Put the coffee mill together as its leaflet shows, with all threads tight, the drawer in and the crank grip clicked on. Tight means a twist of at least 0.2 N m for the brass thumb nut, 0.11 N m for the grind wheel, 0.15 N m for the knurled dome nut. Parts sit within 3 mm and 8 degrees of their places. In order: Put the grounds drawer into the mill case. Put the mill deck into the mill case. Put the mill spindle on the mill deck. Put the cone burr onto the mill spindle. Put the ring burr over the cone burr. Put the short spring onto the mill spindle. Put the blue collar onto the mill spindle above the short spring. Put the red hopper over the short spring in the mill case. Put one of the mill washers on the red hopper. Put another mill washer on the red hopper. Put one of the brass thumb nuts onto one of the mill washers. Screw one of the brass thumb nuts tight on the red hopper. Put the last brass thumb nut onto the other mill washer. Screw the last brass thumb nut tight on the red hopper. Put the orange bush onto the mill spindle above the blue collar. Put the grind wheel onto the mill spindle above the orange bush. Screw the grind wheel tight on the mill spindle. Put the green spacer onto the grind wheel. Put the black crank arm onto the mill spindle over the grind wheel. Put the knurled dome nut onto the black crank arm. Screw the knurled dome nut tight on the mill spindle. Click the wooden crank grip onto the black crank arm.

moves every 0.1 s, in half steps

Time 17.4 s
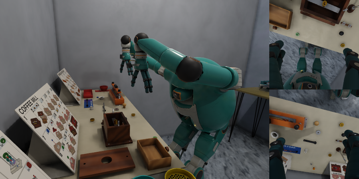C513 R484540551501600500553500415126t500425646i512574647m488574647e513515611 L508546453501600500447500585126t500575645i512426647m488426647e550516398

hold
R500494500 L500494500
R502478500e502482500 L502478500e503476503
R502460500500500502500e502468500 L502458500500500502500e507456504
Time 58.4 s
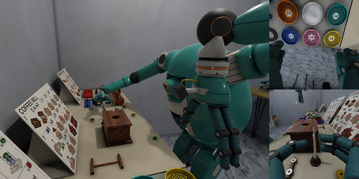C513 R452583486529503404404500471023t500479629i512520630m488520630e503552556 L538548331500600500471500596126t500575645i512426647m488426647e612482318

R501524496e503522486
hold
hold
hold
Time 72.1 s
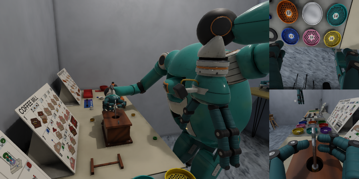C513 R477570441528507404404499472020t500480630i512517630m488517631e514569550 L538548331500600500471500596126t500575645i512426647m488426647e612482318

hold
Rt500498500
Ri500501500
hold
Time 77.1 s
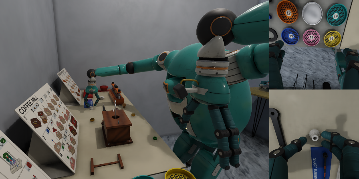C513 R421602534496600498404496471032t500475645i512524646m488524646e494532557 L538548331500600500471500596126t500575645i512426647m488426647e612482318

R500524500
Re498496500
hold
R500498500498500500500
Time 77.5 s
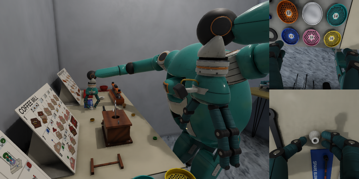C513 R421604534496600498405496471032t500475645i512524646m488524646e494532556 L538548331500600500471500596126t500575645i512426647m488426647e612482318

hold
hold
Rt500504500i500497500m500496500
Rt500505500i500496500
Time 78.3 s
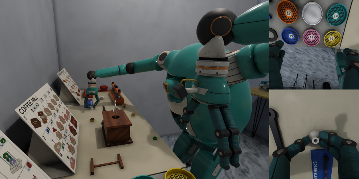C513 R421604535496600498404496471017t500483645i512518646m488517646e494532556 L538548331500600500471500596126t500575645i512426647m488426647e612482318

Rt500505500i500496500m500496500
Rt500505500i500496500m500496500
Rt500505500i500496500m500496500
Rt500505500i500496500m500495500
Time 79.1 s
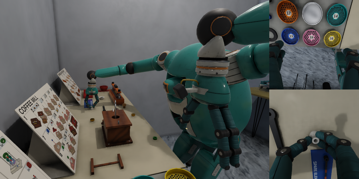C513 R421604535496600498404496471007t500488646i512511647m488514647e494532556 L538548331500600500471500596126t500575645i512426647m488426647e612482318

R500496498t500506498i500500499m500496499
R503474495t500505498i500498499m500495499
R507448487
R524436463i500497499m500494498
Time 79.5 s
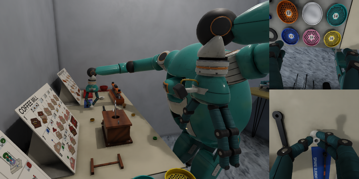C513 R422596532496600498404496471006t500490645i512512646m488514647e494530558 L538548331500600500471500596126t500575645i512426647m488426647e612482318

R541436434
R553442418
R556446413t500505498i500496499
R557446411t500506497i500496498
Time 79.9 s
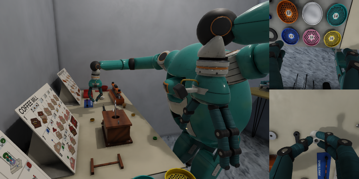C513 R434584515496600498405496471006t500490645i512512646m488514647e496524561 L538548331500600500471500596126t500575645i512426647m488426647e612482318

R557444409m500493497
R557446409
R555446408t500506498e475490475
R555446410
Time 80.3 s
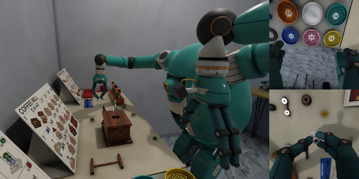C513 R446571495496600498405496471005t500490645i512511646m488513647e492522557 L538547331500600500471500596126t500575645i512426647m488426647e612482318

R557446411
R557448411e460492453
R557446411e457472446
R557446409e458456443
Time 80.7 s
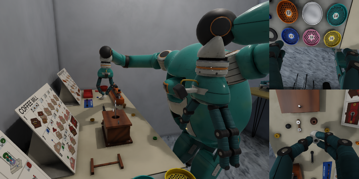C513 R458560476496600499405496471005t500489646i512511646m488513647e484519548 L538547331500600500471500596126t500575645i512426647m488426647e612482318

R557444411e460444437
R557446411e461438431
R557448411e465446424
R556456413e471448423
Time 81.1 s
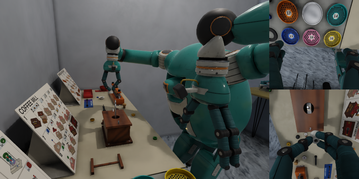C513 R471548456496600499405496471005t500489646i512511646m488513647e476507532 L538547331500600500471500596126t500575645i512426647m488426647e612482318

R549472424e479462427
R530504452
R511526480
R502526499
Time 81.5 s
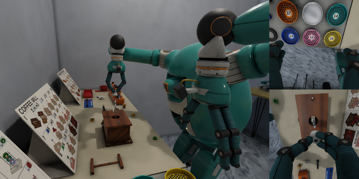C513 R477550448496600499404496471005t500489646i512511646m488513647e472504522 L538548331500600500471500596126t500575645i512426647m488426647e612482318

R500508502
hold
hold
R504512484504502501500
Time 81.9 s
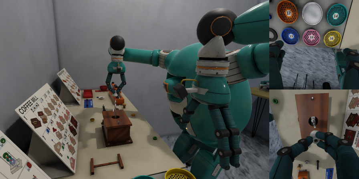C513 R477550448496600499404496471005t500489646i512511646m488513647e472505522 L538548331500600500471500596126t500575645i512426647m488426647e612482318

R507524471508502502500
R506526475506500501500
R503524488
R500524498
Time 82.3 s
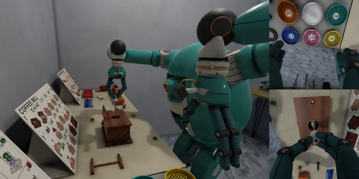C513 R478556443495600503404496471005t500489646i512511646m488513647e471507515 L538548331500600500471500596126t500575645i512426647m488426647e612482318

R501526502
R500532500
R500538500
R500550500
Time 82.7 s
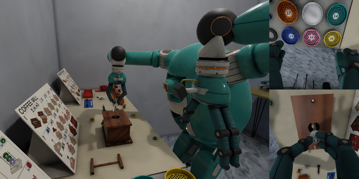C513 R478563444495600503404496471005t500489646i512511646m488513647e471511516 L538548331500600500471500596126t500575645i512426647m488426647e612482318

R500562502
R500568502
R500566500500500500500
R500550500
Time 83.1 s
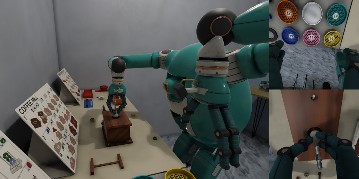C513 R478578444496600503404497471005t500489646i512511646m488513647e471519516 L538548331500600500471500596126t500575645i512426647m488426647e612482318

R500534500
R500518500
hold
hold
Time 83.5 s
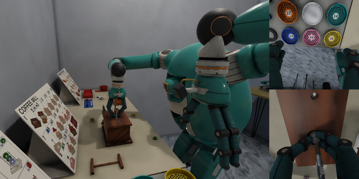C513 R478581444496600503404496471005t500489646i512511646m488513647e472522517 L538548331500600500471500596126t500575645i512426647m488426647e612482318

Ri500498499m500495498
R500498500t500503499i500499500m500498499
R500496500t500499500i500501500m500501500
R500492502t500498500i500502500m500501500
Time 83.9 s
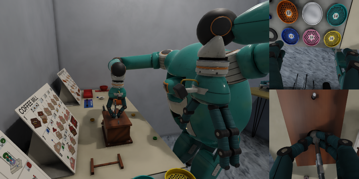C513 R478580444496600503404496471008t500488646i512512646m488515647e472522517 L538548331500600500471500596126t500575645i512426647m488426647e612482318

R497474503t500497500i500503500m500502500e497478503
R489456512t500496500i500504500m500504500
R466464537t500489500i500509500m500509500
R441482566t500482500i500517501m500516500
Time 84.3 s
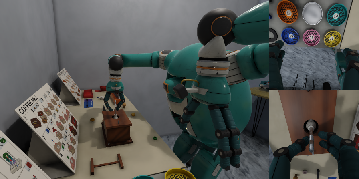C513 R473574449495600503404496471022t500480646i512519646m488521647e472517521 L538548331500600500471500596126t500575645i512426647m488426647e612482318

R428498585500500498500t500477500i500524501m500522500
R430506592t500480499i500520500m500519499
R447510600m500512499
R467510609m500505500
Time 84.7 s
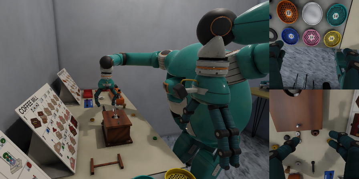C513 R459575470496600502404497471066t500458645i512541647m488541646e479514539 L538548331500600500471500596126t500575645i512426647m488426647e612482318

R492510615498498500500t500498500e561470595
R513508614e571460596
R526508605
R528508595
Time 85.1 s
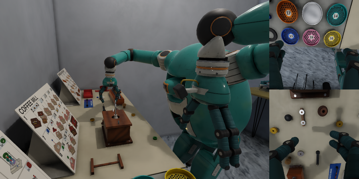C513 R462577494497600501405497470068t500457645i512542646m488542647e493507559 L538548331500600500471500596126t500575645i512426647m488426647e612483318

R523504576
R515504549
R507502522
R502500507
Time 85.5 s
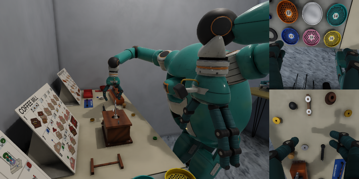C513 R465577503497600501405497470068t500457645i512542646m488542647e503501566 L538548331500600500471500596126t500575645i512426647m488426647e612482318

hold
hold
B500498500
B502494500
B504489500
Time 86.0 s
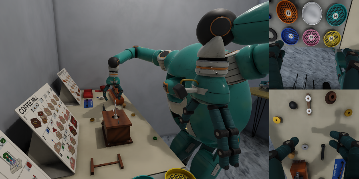C513 R465577504497600501405497470068t500457645i512542646m488542647e502501567 L538548332500600500471500596126t500575645i512426647m488426647e611482319

B506483499
B508477499
B510472499
B511468499
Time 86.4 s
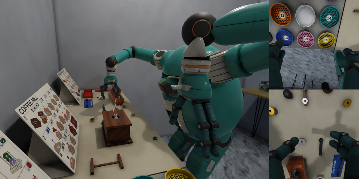C513 R459577512497600501404497471068t500457645i512542646m488542647e496501575 L532548340500600500472500596126t500575645i512426647m488426647e605482327

B512466499
B512466499
B513465499
R500500500 B512466499
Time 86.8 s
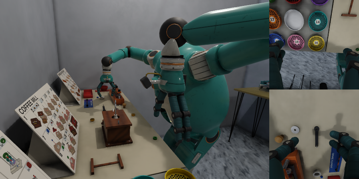C513 R450577526497600501404497471068t500457645i512542646m488542647e487501589 L522548353500600500472500596126t500575645i512426647m488426647e595482340

B511468499
B510471499
B509475499
B507480499
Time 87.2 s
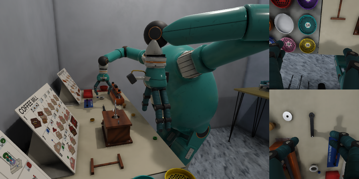C513 R442577538497600501404497471068t500457645i512542646m488542647e480501600 L513547365500600500472500596126t500575645i512426647m488426647e587482351

B505486499
B503492500
hold
hold
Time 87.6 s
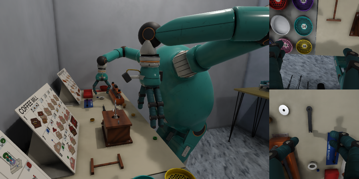C513 R439577541497600501404497471068t500457645i512542646m488542647e477501604 L510547369500600500472500596126t500575645i512426647m488426647e584482355

hold
hold
hold
R494504525
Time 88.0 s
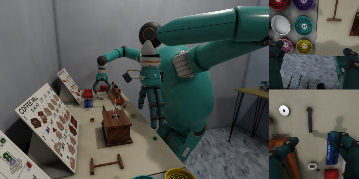C513 R439577541497600501404497471068t500457645i512542646m488542647e477501603 L511548368500600500472500596126t500575645i512426647m488426647e584482355

R489506553
R483510578
R478512598498498500500
R476514607
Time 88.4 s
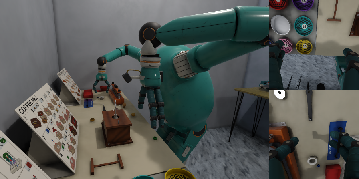C513 R436579557497600500404498471068t500457645i512542646m488542647e486496608 L511548368500600500472500596126t500575645i512426647m488426647e584482355

R475514609
R475514609500500498500
R475512609
R475514609
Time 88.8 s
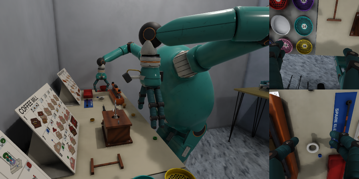C513 R430582580498600500404498471068t500457645i512542646m488542647e492492610 L511548368500600500472500596126t500575645i512426647m488426647e584482355

R476516605498498500500
R480528590
R484542564
R491546535
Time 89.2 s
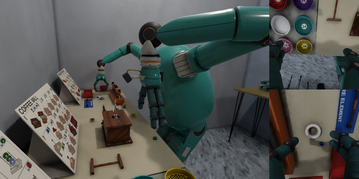C513 R426589600499600498405498470068t500457645i512542646m488542647e492494610 L511548368500600500472500596126t500575645i512426647m488426647e584482355

R497538512
R500522500
hold
hold
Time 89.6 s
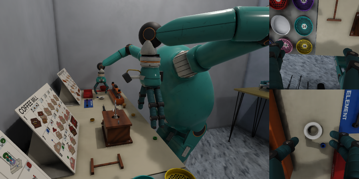C513 R425594601499600499405498470068t500457645i512542646m488542647e490497610 L511548368500600500472500596126t500575645i512426647m488426647e584482355

R505522495
R508544492
R508550494
R502540499502500500500
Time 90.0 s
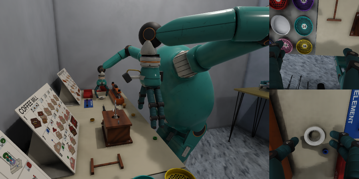C513 R427600600499600499405498470068t500457645i512542646m488542647e488500610 L511548368500600500472500596126t500575645i512426647m488426647e584483355

R500522500
hold
hold
R500500500
Rt500504500i500496500m500496500
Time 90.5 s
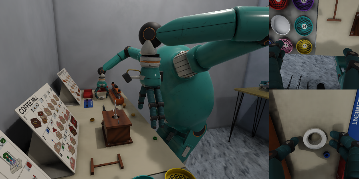C513 R427604600498600500405498470068t500457645i512542646m488542647e488501610 L511548368500600500472500596126t500575645i512426647m488426647e584482355

Rt500505500i500495500m500495500
Rt500505500i500495500m500495500
Rt500505500i500495500m500495500
Rt500505500i500495500m500495500
